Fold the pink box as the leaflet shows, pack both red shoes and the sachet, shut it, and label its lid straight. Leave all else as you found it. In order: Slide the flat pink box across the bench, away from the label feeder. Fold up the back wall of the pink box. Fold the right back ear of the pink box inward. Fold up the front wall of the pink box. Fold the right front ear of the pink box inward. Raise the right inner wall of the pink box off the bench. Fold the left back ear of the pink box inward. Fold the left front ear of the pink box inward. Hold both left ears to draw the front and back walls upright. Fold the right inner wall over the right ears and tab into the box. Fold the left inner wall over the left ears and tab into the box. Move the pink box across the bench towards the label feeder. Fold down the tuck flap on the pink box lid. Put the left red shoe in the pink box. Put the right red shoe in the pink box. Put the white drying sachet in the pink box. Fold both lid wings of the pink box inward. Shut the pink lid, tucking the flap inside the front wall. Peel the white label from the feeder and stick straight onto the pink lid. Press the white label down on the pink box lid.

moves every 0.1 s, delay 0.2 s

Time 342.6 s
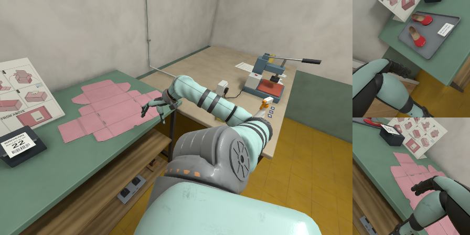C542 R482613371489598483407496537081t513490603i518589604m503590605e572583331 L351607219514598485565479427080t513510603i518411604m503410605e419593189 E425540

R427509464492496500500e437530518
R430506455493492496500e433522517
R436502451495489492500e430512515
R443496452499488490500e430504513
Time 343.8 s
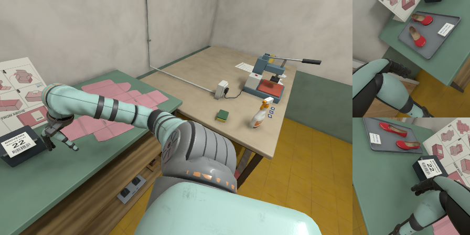C542 R413611328519597488403521514081t513490603i518589604m503590605e496593348 L351607219514598485565479427080t513510603i518411604m503410605e420593190 E425540

R495492496504499500500
hold
hold
R501498499
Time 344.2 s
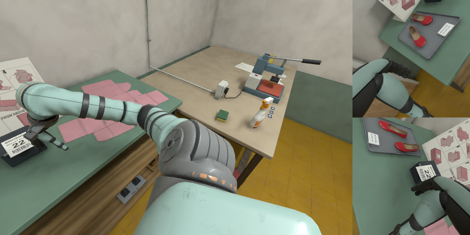C542 R409607326521598497403521515081t513490603i518589604m503590605e487588347 L351607219514598485565479427080t513510603i518411604m503410605e420593190 E425540

hold
B500499499
B501493497
B503485493
B505476489
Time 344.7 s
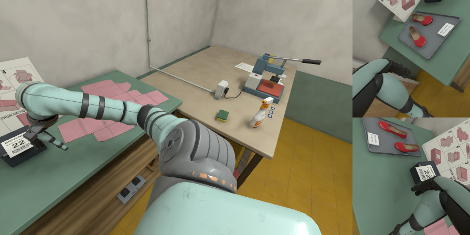C542 R409607326521598497403521515081t513490603i518589604m503590605e487588348 L351607219514598485565479427080t513510603i518411604m503410605e420593190 E425540

B506467484
B508459480
R502500503 B509453478
B510447475
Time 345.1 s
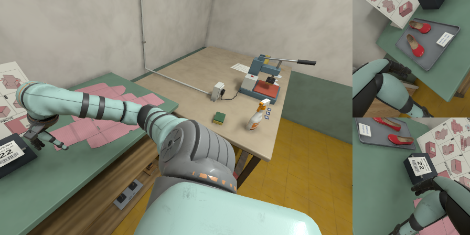C541 R409607327521598497403521515081t513490603i518589604m503590605e487588349 L351607220514598485565480427080t513510603i518411604m503410605e420593192 E425540

B510441472
B511437470
B511435469
B511434468
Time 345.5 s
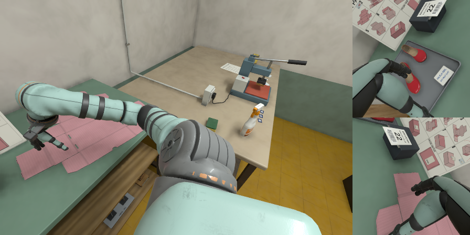C541 R410607326521598497403521515081t513490603i518589604m503590605e487588348 L351607219514598485565480427080t513510603i518411604m503410605e420593190 E425540

B511433468
B512434469
B511436470
B511440471
